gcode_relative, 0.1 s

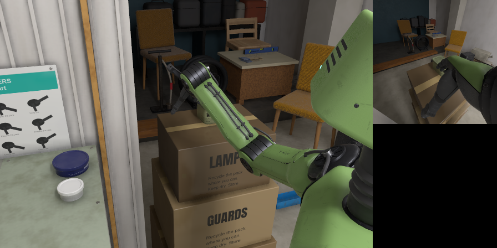R 591 -575 1043, 51 -10 -86, -9 -99 6, 96, tips 15 -19 119, 21 112 120, 4 113 122, -13 113 118. Camera 116 346 1483, 40 -80 -45, -89 -45 0

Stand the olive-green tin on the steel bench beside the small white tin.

G91 G1 X-3.5 Y-22.3 Z-0.8 A0.6 B-1.4 C-3.1 S96.0
